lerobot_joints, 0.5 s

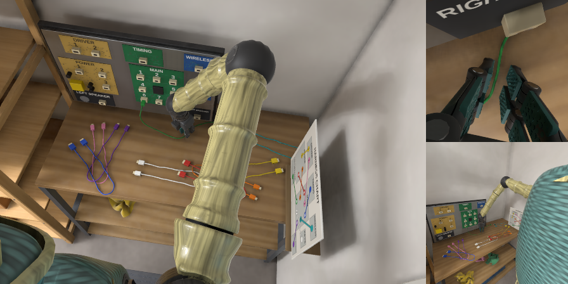R joints 108 27 20 93 -86 -34 113, 779 -349 796, 12 -18 -98, -81 -58 0, 20. Torso joints 761. Camera 33 -214 1954, 49 -17 -85, -21 -98 8
{"j1.pos": 108.0, "j2.pos": 27.3, "j3.pos": 20.3, "j4.pos": 92.8, "j5.pos": -86.0, "j6.pos": -34.4, "j7.pos": 113.0, "grip.pos": 18, "t1.pos": 760.5}

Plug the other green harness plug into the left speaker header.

{"j1.pos": 106.6, "j2.pos": 27.0, "j3.pos": 20.1, "j4.pos": 91.7, "j5.pos": -87.0, "j6.pos": -33.2, "j7.pos": 113.7, "grip.pos": 18, "t1.pos": 760.1}
